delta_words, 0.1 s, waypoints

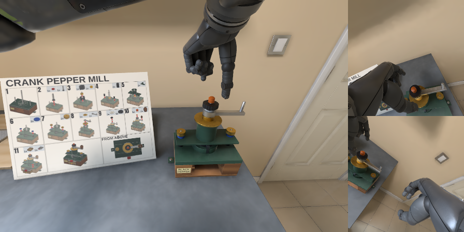R 319 60 185, 0 100 0, -1 0 100, 36, tips 15 21 124, 23 72 125, 6 72 126, -10 40 66, -21 39 60. L 91 89 291, 18 97 16, 29 10 -95, 55, tips 15 0 125, 15 -96 126, 6 -44 75, -9 -40 66, -21 -39 60. Base. Head 0 17. Camera 363, 0 52 85, 100 0 0

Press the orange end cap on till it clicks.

R right 0 tipaway 0 close 1t500500500r500500499l501500500 L down 2 close 10t500492500i500508500m500500500r500500500l500500501 B500499500 E500501
